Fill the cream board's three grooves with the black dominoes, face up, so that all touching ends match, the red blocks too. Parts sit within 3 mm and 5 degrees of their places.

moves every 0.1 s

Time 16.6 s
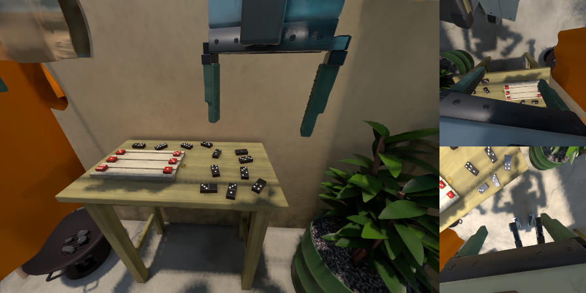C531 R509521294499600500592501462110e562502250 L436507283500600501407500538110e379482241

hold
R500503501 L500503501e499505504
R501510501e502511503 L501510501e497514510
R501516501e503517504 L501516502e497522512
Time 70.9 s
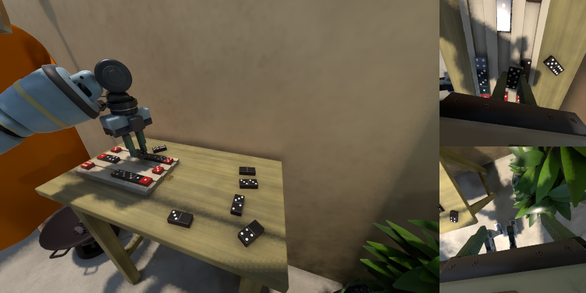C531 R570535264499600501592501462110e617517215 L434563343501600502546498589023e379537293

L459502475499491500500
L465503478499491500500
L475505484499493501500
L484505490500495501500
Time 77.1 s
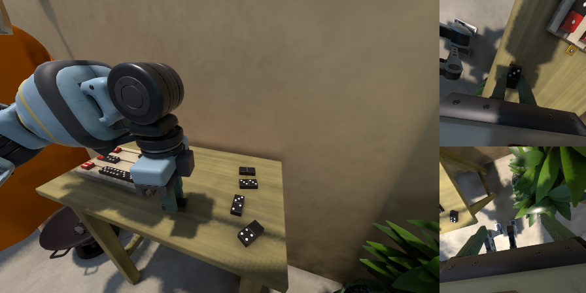C531 R570536264499600501592501462110e617517215 L474565298501600500511500599023e400531304

L478495525500481500500e479498490
L473500530500480500500
L471500534501480501500
L470500535501481501500
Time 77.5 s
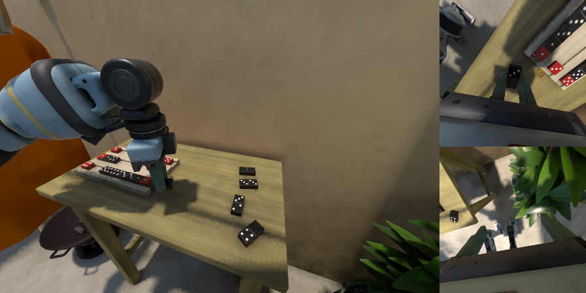C531 R570536264499600501592501462110e617517215 L461563313501600500478500598023e390532299

L470499534500481500500
L470499534500480500500
L471499534501480500500
L474500531501481500500e490500494
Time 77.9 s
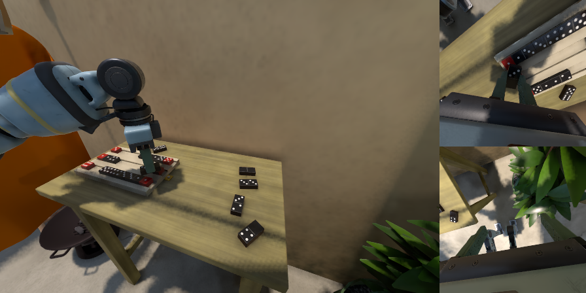C531 R570536264499600501592501462110e617517215 L450563325501600500454500589023e383534296

L476500527501481500500e493498495
L483499520500481501500
L489499513500479501500
L496500506501473500500
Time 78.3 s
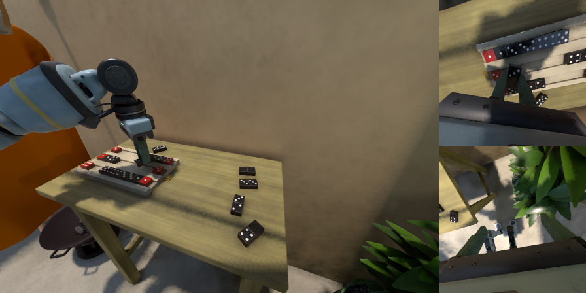C531 R570535264499600501592501462110e617517215 L441563335501600500426500567023e381534294

L499500501501466500500
L500500500500461500500
L500500500500458500500e499496499
L500500500500457500500
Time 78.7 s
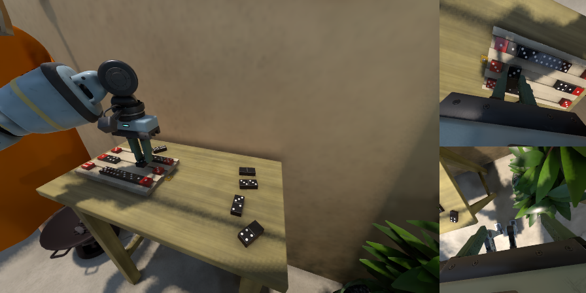C531 R570536264499600501592501462110e618517215 L441564335500600501401500514023e381534294

L500499500500457499500
L500500500500456499500
Re499500500 L500500500500456500500e499497499
L500500499500456500500
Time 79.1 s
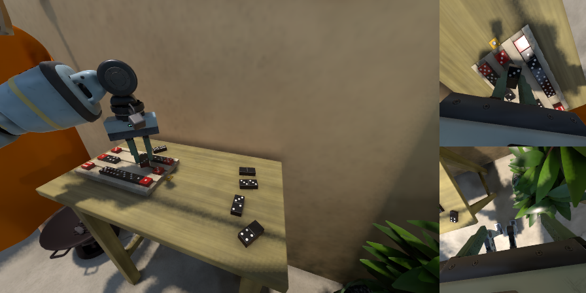C531 R570536264499600501592501462110e618517215 L441563335501600501409501458023e381533294

L500499500500457500500
L500499500500459500500
L500501500500462500500e501497500
L500505500500470500500
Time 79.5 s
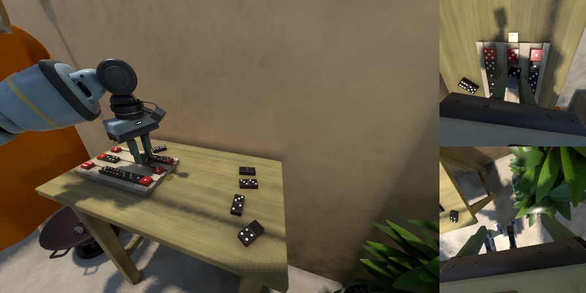C531 R570535264499600501592501462110e617516215 L441563335501600501455501411023e381532293

L500507500500478500500
L500506500500488500500
hold
hold
hold
